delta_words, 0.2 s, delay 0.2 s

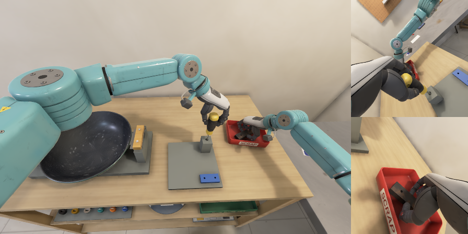R 333 549 418, 0 100 0, -46 0 89, 13, tips 18 27 107, 18 65 108, 7 45 63. L 130 370 338, 1 100 0, -100 1 -3, 22, tips 15 -26 124, 24 -65 126, 6 -63 126. Base. Head -3 46. Camera 560, 0 72 70, 100 0 0

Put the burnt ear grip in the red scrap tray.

R down 4 close 13t500507497i501491496m500500500 L down 10 close 15t502480494i498512496m500508497
